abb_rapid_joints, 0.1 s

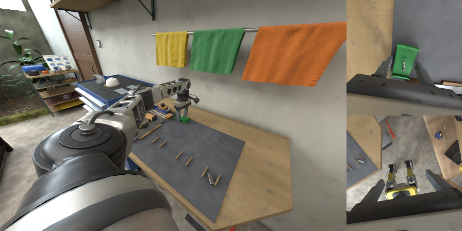R joints 117 35 -74 120 -54 104 -88, 280 -100 282, 0 0 -100, 0 -100 0, 110. L joints 74 59 -71 46 81 -88 -93, 487 559 27, 0 0 -100, -98 -21 0, 62. Torso joints 415. Base. Head 56 32. Camera 90 74 430, 47 70 -54, 83 -56 0
T_ROB_R: MoveAbsJ [116.8,35.0,-74.3,119.6,-54.4,104.1,-87.6], vmax, fine, tool0;
T_ROB_R: g_MoveTo 110.0;
T_ROB_L: MoveAbsJ [73.9,59.2,-70.9,46.0,80.5,-88.1,-92.6], vmax, fine, tool0;
T_ROB_L: g_MoveTo 61.9;
Set_torso [415.2];
Set_base [0.0,0.0,0.0];
Set_head [56.0,32.4];

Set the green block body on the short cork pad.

T_ROB_L: MoveAbsJ [72.9,59.0,-70.8,45.7,80.6,-87.0,-92.7], vmax, fine, tool0;
